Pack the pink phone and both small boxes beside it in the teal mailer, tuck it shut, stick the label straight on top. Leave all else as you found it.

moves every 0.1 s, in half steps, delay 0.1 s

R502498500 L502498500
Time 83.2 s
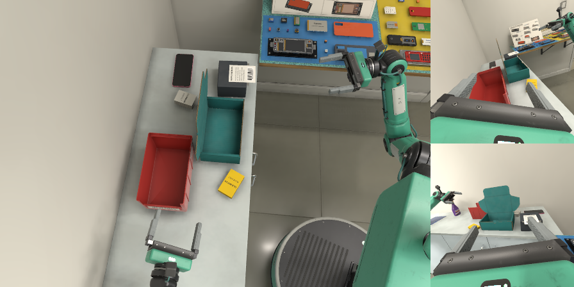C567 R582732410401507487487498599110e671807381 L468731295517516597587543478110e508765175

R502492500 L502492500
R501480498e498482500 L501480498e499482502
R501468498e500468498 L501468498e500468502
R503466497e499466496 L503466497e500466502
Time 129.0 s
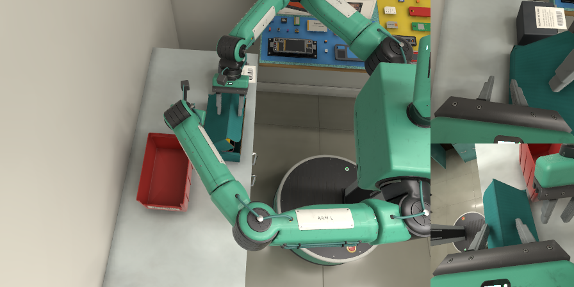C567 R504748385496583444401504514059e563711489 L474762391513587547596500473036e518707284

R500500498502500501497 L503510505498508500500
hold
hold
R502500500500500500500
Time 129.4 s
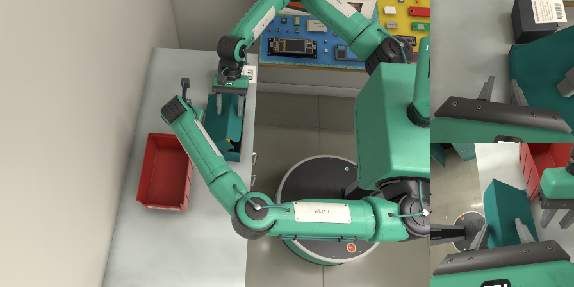C567 R503748385495583444401504514057e563711489 L474764393517588544594499466036e518710291

hold
hold
L500526502
R502500500500500502500 L500552508
R504506501503500512500 L512546505
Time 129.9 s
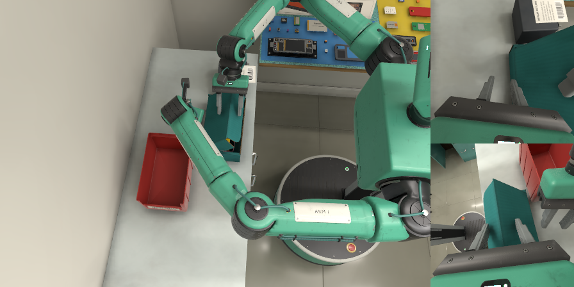C567 R504748385495583444401504514057e563711489 L474768394516588545594500466036e517713292

R507510502506498523497 L524520498
R511514502505498532500 L521504495
R512516499505500532496
R510520500505500532500
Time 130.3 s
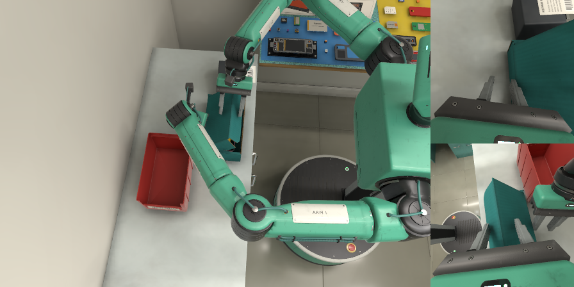C567 R505751385482582446402487513052e567711493 L476773394516588545594500467035e517714290

R510520500505500532497 L506500499
R510520498505500530500
R510518498504500526500 L506500499498500500500
R506510499502500518500
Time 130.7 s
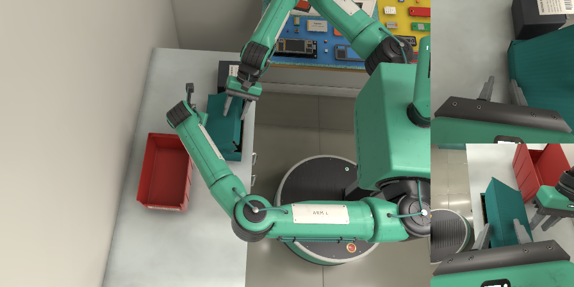C567 R507755385465578449407466512049e570712495 L477773394516588545594500467035e517714290

R504504499
hold
hold
R498508490502496510497
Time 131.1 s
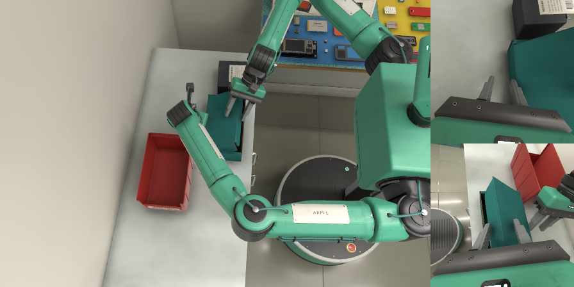C567 R507755385460576449409461512050e571713496 L477773394516588544594500467035e517714290

R494516485502494518500
R499522486501496514500
R502520491
R504516493501500498500
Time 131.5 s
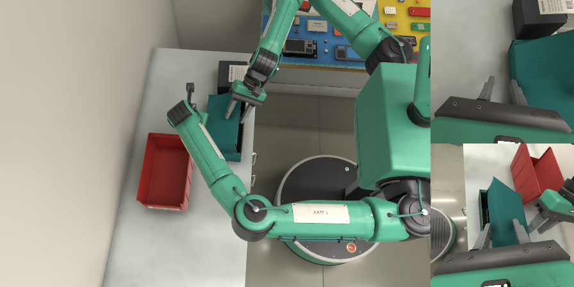C567 R507758384455573449412453509048e571715496 L477773394515588544594500467035e517714290

R504514493500500492500
R503510495500500490500e493498496
R505508495499500488504e493494496 L504496499
R513508495499500486500 L502474500
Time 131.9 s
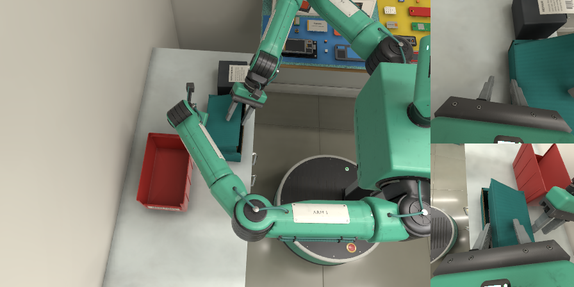C567 R508760384458575449410457510048e570715495 L477773394516588544594500467035e517714291

R523510494497500480504 L500450500
R527512493496500468500 L500456498
R527514493496500458504 L501482498
R519524495495500452500
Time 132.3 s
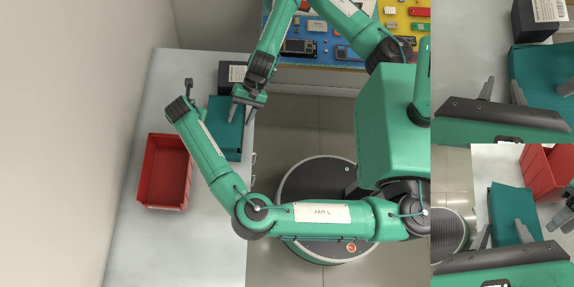C567 R512763383472580447404474510061e569715494 L476766394516588544594500467036e518711291

R511530495495500454500
R505520497497500470500
hold
hold
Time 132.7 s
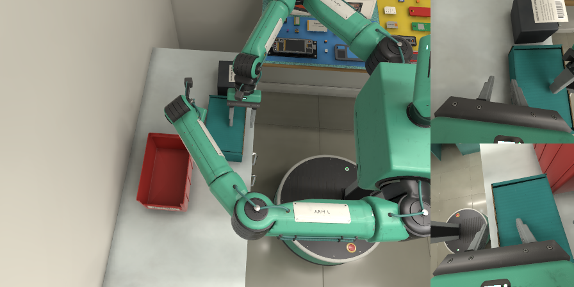C567 R514767383493583444401499511060e566718492 L476766394516588544594500467036e518711291

hold
R494474510500504500500
R484446527500508500460e512474507
R467438553500512500460
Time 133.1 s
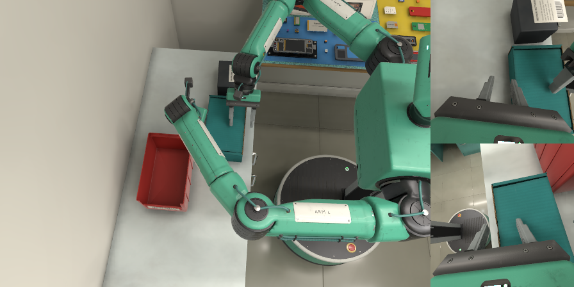C567 R513766383493583444401500512060e566718493 L476766394516588544594500467036e518711291

R455450577500512500460
R447454589498512500467
R445454589498514500500
R449454586498514500500
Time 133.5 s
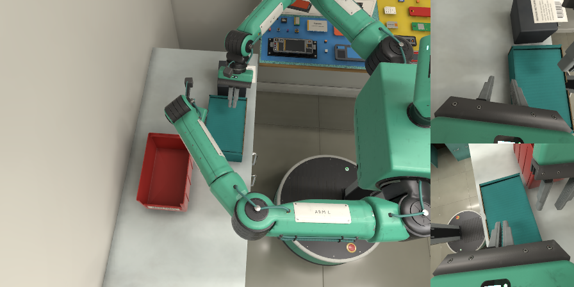C567 R503753401488582444402500521000e575714499 L476766394516588544594500467036e518711291

R452456581499512502500e522490513 L508494498502498501500
R459462567500512502500 L530476505505492513500
R469470551500510502500 L558454511508486527500
R486482526500506500500 L587434510512484532500e520412446
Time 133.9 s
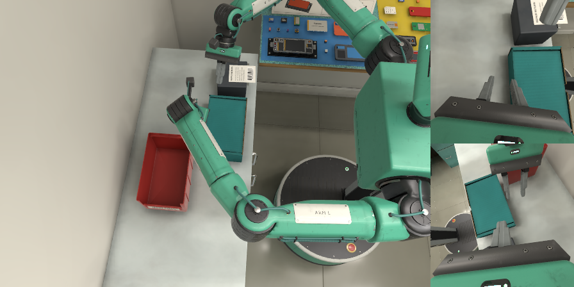C567 R493745417483581445405500530000e579712501 L480763395508588546595506471036e519704285

L602430513512484532490e528398461
R501498498 L612454529511490530500
L616488548509496529500
L613520561508502527500
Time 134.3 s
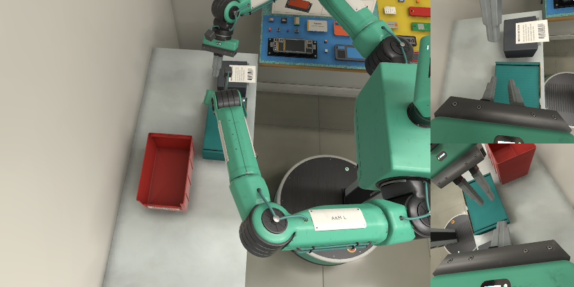C567 R492743419482581445405500532000e579712501 L501752400483583553593531481026e525684283

L607536569508506525500
L602544574508504525500
L593542581508498527500
L585538591513492530500
